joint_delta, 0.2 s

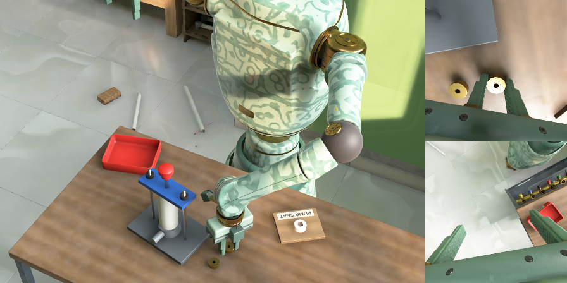R joints 37 146 -22 133 162 -85 34, 259 -398 335, 0 0 -100, 0 100 0, 110. L joints 102 38 -126 90 -105 66 -77, 514 246 13, 1 0 -100, -95 33 -1, 29. Torso joints 301. Base. Camera 1299 878 1394, -53 -47 -70, -67 74 1

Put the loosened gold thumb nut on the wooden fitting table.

R499499500500499500500460 L500499500499500500500523 B500500500
